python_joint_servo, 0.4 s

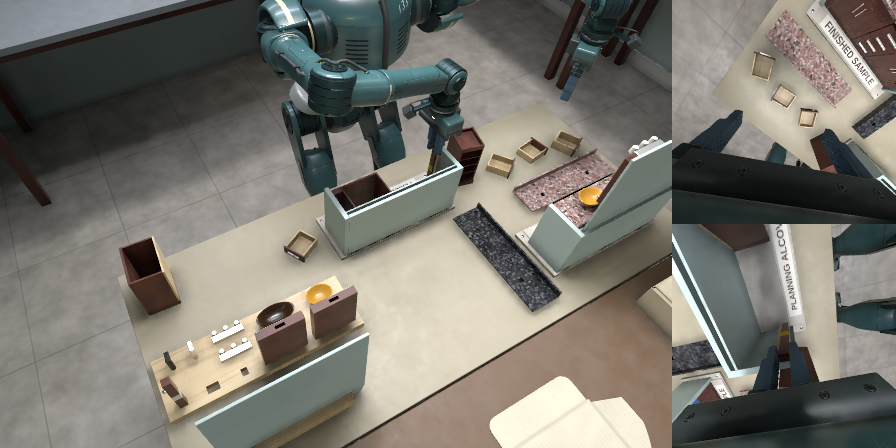R joints 105 7 -104 106 -80 74 5, 349 44 165, 3 0 -100, -100 -1 -3, 15. L joints 107 79 -91 105 98 -103 58, 395 412 260, 0 -1 -100, 51 -86 1, 110. Torso joints 379. Base. Camera 1007 -590 1039, -52 28 -81, 47 88 0
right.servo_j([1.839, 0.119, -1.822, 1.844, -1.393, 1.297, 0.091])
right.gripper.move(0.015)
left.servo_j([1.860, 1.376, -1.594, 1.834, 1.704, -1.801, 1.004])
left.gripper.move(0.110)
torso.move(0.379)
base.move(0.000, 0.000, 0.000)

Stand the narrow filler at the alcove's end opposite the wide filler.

right.servo_j([1.833, 0.110, -1.835, 1.842, -1.414, 1.288, 0.101])
right.gripper.move(0.010)
left.servo_j([1.859, 1.376, -1.595, 1.833, 1.704, -1.800, 1.003])
